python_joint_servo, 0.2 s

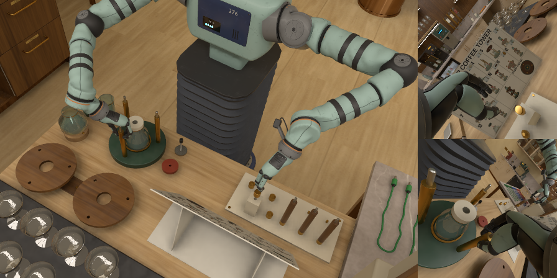R joints 60 43 -60 75 134 -91 -56, 472 -132 151, 0 -1 -100, -45 89 -1, 10, tips 12 27 104, 18 50 105, 3 50 105. L joints 37 98 -51 124 73 -44 54, 421 357 231, 0 0 -100, -98 21 0, 30, tips 10 -18 104, 17 -61 106, 3 -61 105. Torso joints 310. Base. Camera 1005 438 1115, -56 -26 -79, -51 85 8
right.servo_j([1.052, 0.747, -1.045, 1.313, 2.340, -1.584, -0.969])
right.gripper.move(0.010)
right.move_thumb(0.012, 0.027, 0.104)
right.move_index(0.018, 0.050, 0.105)
right.move_middle(0.003, 0.050, 0.105)
left.servo_j([0.648, 1.714, -0.895, 2.155, 1.279, -0.759, 0.935])
left.gripper.move(0.030)
left.move_thumb(0.010, -0.018, 0.104)
left.move_index(0.017, -0.061, 0.106)
left.move_middle(0.003, -0.061, 0.105)
torso.move(0.310)
base.move(0.000, 0.000, 0.000)

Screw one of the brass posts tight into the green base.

right.servo_j([0.982, 0.884, -1.058, 1.548, 2.076, -1.175, -0.623])
right.gripper.move(0.000)
right.move_thumb(0.014, 0.043, 0.099)
right.move_index(0.017, 0.040, 0.101)
right.move_middle(0.004, 0.044, 0.103)
left.servo_j([0.649, 1.713, -0.895, 2.155, 1.280, -0.761, 0.935])
left.move_middle(0.004, -0.061, 0.106)
